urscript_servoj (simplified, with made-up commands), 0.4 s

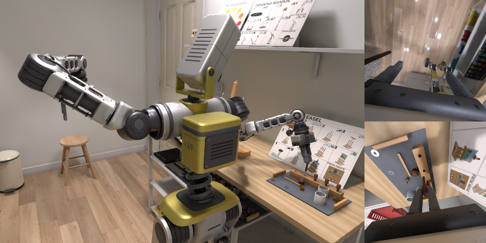R joints 43 37 106 113 -72 -96 30, -99 -567 124, -41 0 -91, -3 -100 1, 14. L joints -21 126 35 106 124 -89 33, 382 315 329, 0 0 -100, 0 -100 0, 110. Torso joints 472. Base. Camera -661 505 612, 80 -52 -29, -54 -84 3
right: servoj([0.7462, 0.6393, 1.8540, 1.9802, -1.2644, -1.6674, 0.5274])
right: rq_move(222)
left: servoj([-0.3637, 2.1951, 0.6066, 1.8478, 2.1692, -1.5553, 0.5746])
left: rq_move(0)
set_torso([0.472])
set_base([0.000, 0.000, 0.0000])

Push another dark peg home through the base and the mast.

right: servoj([0.9355, 1.0194, 1.9691, 2.1306, -1.3235, -1.7432, 0.2926])
right: rq_move(254)
left: servoj([-0.3631, 2.1940, 0.6062, 1.8491, 2.1686, -1.5550, 0.5751])
set_base([0.000, 0.000, -0.0001])
